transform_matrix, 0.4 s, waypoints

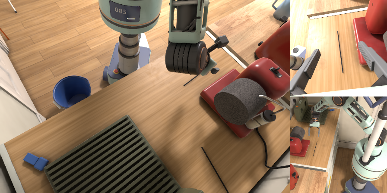R 471 343 1052, -57 49 -66, 66 76 0, 80. Camera 872 142 1516, -44 3 -90, -15 98 10
matrix: -0.497 0.655 -0.568 0.471 0.432 0.755 0.493 0.343 0.752 -0.001 -0.659 1.052; gripper: 0.080

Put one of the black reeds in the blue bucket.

matrix: -0.494 0.661 -0.565 0.472 0.436 0.750 0.497 0.336 0.752 -0.001 -0.659 1.006; gripper: 0.042
